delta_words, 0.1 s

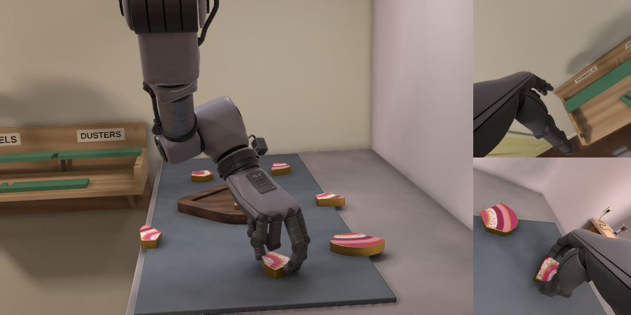R 48 376 925, 1 100 0, 69 0 -72, 50, tips 15 12 125, 23 77 125, 5 77 125, -11 40 60, -27 37 54. L -774 140 1504, 0 100 0, 6 0 -100, 96, tips 15 12 123, 26 -105 124, 5 -106 125, -16 -106 122, -40 -102 103. Camera 404, -1 23 97, 100 4 0

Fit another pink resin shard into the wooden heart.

R up 1 close 14t501507500i500496500m500496499r500500499l500500499 L right 0
